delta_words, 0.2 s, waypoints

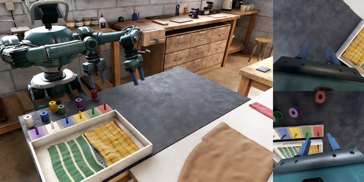R -190 497 936, 12 99 -10, 70 -1 72, 56. L 23 481 947, 30 94 -17, -51 0 -86, 56. Base. Camera 651, 1 50 87, 100 -2 0

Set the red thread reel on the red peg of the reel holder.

R left 6 down 2 away 10 tipaway 2 cw 3 tipleft 2 L right 11 up 1 away 36 tipaway 1 ccw 1 tipleft 1 B500500500
